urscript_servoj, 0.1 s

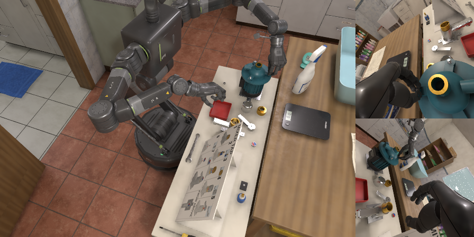R joints 110 70 -98 132 70 -39 11, 436 -155 1064, 46 8 -88, 45 84 31, 35, tips 15 22 124, 23 72 126, 6 72 125, -10 40 66, -21 39 59. L joints 102 51 -102 84 113 -52 -28, 561 229 974, 0 0 -100, -59 80 0, 5, tips 15 -36 124, 24 -56 125, 6 -56 126, -10 -41 59, -21 -40 54. Torso joints 283. Base. Camera 708 -831 1976, -33 46 -82, 85 53 -4
servoj([1.9131, 1.2183, -1.7132, 2.3102, 1.2237, -0.6736, 0.1866]) # right
rq_move(161) # right
set_thumb([0.015, 0.022, 0.124]) # right
set_index([0.023, 0.072, 0.126]) # right
set_middle([0.006, 0.072, 0.125]) # right
set_ring([-0.010, 0.040, 0.066]) # right
set_little([-0.021, 0.039, 0.059]) # right
servoj([1.7784, 0.8881, -1.7868, 1.4611, 1.9657, -0.9033, -0.4848]) # left
rq_move(242) # left
set_thumb([0.015, -0.036, 0.124]) # left
set_index([0.024, -0.056, 0.125]) # left
set_middle([0.006, -0.056, 0.126]) # left
set_ring([-0.010, -0.041, 0.059]) # left
set_little([-0.021, -0.040, 0.054]) # left
set_torso([0.283])
set_base([0.000, 0.000, 0.0000])

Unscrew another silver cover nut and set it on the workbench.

servoj([1.9110, 1.2175, -1.7146, 2.3094, 1.2207, -0.6721, 0.1877]) # right
rq_move(160) # right
set_thumb([0.015, 0.021, 0.125]) # right
set_ring([-0.011, 0.040, 0.066]) # right
set_little([-0.021, 0.038, 0.060]) # right
servoj([1.9061, 0.9029, -1.9605, 1.6243, 1.6524, -0.7657, 0.1496]) # left
rq_move(255) # left
set_thumb([0.015, -0.041, 0.123]) # left
set_index([0.023, -0.053, 0.124]) # left
set_middle([0.006, -0.052, 0.124]) # left
set_little([-0.021, -0.041, 0.053]) # left
